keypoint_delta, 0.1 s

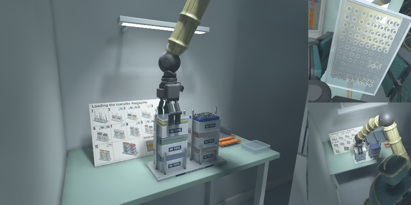R 61 198 678, 0 100 0, 41 0 -91, 81. Base. Camera 423, 0 18 98, 100 0 0

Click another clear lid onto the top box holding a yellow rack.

R500503500505500490495500511 B500500500
